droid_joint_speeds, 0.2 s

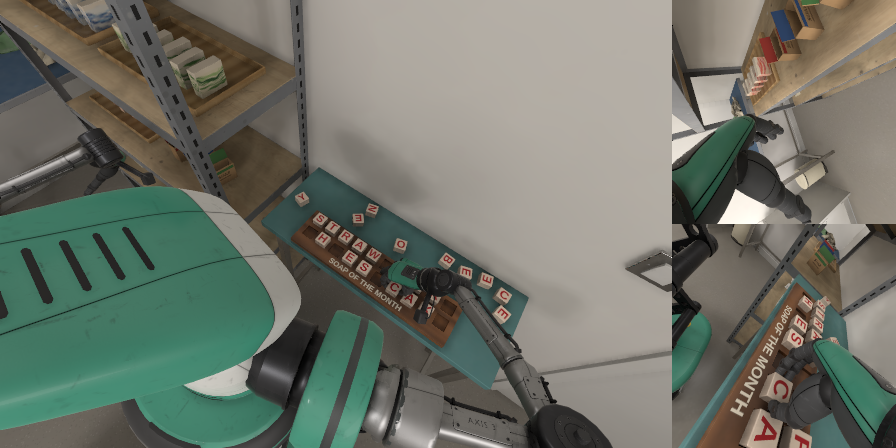R joints 17 94 -40 122 114 -39 -64, 339 -276 40, 5 -1 -100, 29 96 1, 31, tips 15 22 125, 24 68 126, 6 69 125, -10 42 56, -22 42 51. L joints 72 116 -68 135 54 -89 23, 266 546 220, -43 57 -70, -90 -35 27, 96, tips 15 12 123, 21 -106 124, 4 -106 125, -13 -107 122, -28 -104 102. Torso joints 308. Base. Camera -17 -186 879, 50 14 -85, 35 -94 5

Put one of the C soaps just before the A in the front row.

[-0.01, -0.02, 0.00, -0.01, -0.02, 0.00, 0.01, 0.83, -0.006, -0.051, 0.012, 0.004, 0.024, 0.007, -0.001, 0.021, 0.008, 0.000, 0.000, 0.000, 0.000, 0.000, 0.000, 0.00, 0.00, 0.00, 0.00, 0.00, 0.00, 0.00, 0.00, 0.000, 0.000, 0.000, 0.000, 0.000, 0.000, 0.000, 0.000, 0.000, 0.000, 0.000, 0.000, 0.000, 0.000, 0.000, 0.000, 0.000, 0.000, 0.00]
